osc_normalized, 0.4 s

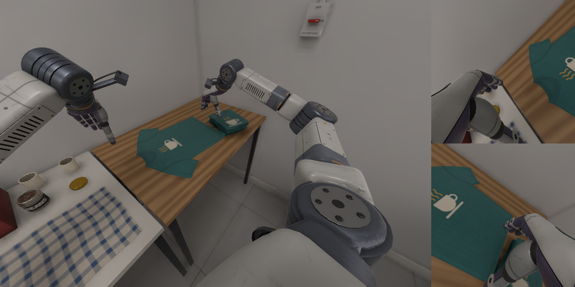R 609 -460 192, 0 0 -100, 100 6 0, 96, tips 15 -12 123, 21 106 124, 4 106 125, -13 107 122, -28 104 102. L 630 -44 252, 0 0 -100, -100 0 0, 96, tips 15 11 123, 21 -105 124, 4 -106 125, -12 -106 122, -28 -104 102. Base. Head -41 40. Camera 113 -56 525, 57 -50 -65, -66 -75 0

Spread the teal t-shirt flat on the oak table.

[0.000, 0.000, 0.000, 0.000, 0.000, 0.000, -1.00, 0.000, 0.000, 0.000, 0.000, 0.000, 0.000, 0.000, 0.000, 0.000, 0.000, 0.000, 0.000, 0.000, 0.000, 0.000, 0.003, -0.111, -0.196, -0.001, -0.001, 0.015, -0.74, 0.001, -0.019, 0.001, 0.000, 0.029, 0.003, 0.000, 0.045, 0.000, 0.000, 0.031, 0.000, 0.000, 0.015, 0.009, 0.000, 0.000, 0.000, 0.000, 0.000]
